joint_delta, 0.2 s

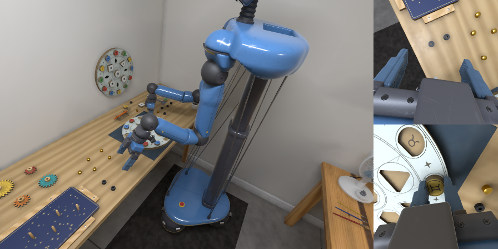R joints -20 14 86 0 -99 -1, 496 -66 38, 0 1 -100, 35 -94 -1, 29. L joints 44 -7 133 -1 -94 1, 356 487 187, 36 38 -85, 72 -70 0, 94. Torso joints 774. Base. Camera -11 982 880, 17 -78 -61, -94 -32 15

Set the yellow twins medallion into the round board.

R500500495500506500487 B500500500
